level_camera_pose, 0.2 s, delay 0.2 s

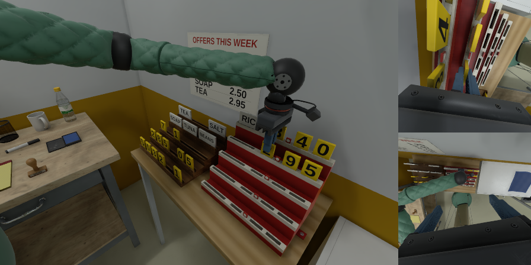R 211 -204 403, 0 100 0, 86 0 -51, 110. L 201 327 435, 0 100 0, -75 0 -66, 7. Camera 474, -1 53 85, 100 3 0
R553449351500600500586500449110 L550582359500600500425500434007

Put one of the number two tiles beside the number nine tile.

L550582359500600500425500434022
